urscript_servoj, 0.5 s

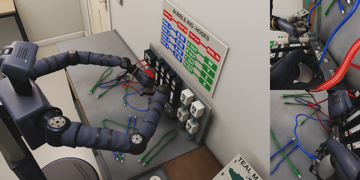R joints 78 51 -74 79 98 -79 -24, 565 -280 108, -28 -12 -95, 57 78 -26, 0, tips 19 36 106, 19 56 108, 7 45 63, -10 43 56, -22 42 51. L joints 84 2 -91 50 110 -32 -89, 711 -137 122, 69 -21 -69, 29 96 0, 0, tips 16 -38 124, 17 -52 126, 6 -45 63, -10 -42 56, -22 -42 51. Torso joints 672. Base. Camera -78 -871 1157, 47 53 -71, 75 -66 0
servoj([1.3694, 0.8885, -1.2981, 1.3764, 1.7165, -1.3793, -0.4200]) # right
rq_move(255) # right
set_thumb([0.019, 0.036, 0.106]) # right
set_index([0.019, 0.056, 0.108]) # right
set_middle([0.007, 0.045, 0.063]) # right
set_ring([-0.010, 0.043, 0.056]) # right
set_little([-0.022, 0.042, 0.051]) # right
servoj([1.4625, 0.0322, -1.5950, 0.8680, 1.9226, -0.5516, -1.5526]) # left
rq_move(255) # left
set_thumb([0.016, -0.038, 0.124]) # left
set_index([0.017, -0.052, 0.126]) # left
set_middle([0.006, -0.045, 0.063]) # left
set_ring([-0.010, -0.042, 0.056]) # left
set_little([-0.022, -0.042, 0.051]) # left
set_torso([0.672])
set_base([0.000, 0.000, 0.0000])

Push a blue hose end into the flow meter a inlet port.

servoj([1.3671, 0.8789, -1.2992, 1.3554, 1.7183, -1.3805, -0.4320]) # right
set_thumb([0.021, 0.050, 0.099]) # right
set_index([0.023, 0.040, 0.097]) # right
set_ring([-0.011, 0.043, 0.056]) # right
servoj([1.4441, -0.0121, -1.5480, 0.7594, 1.9500, -0.5818, -1.6449]) # left
set_thumb([0.021, -0.077, 0.102]) # left
set_index([0.025, -0.012, 0.100]) # left
set_base([0.000, 0.000, -0.0001])
